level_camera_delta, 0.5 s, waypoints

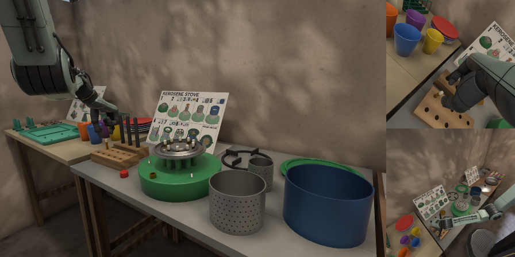R -388 237 915, 1 100 -1, 46 0 89, 18, tips 20 30 148, 20 83 150, 8 52 89, -13 48 80. Base. Camera 357, -1 25 97, 100 3 0

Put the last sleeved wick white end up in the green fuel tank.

R497509501500500500499t500500500i500499500m500500500r500500500
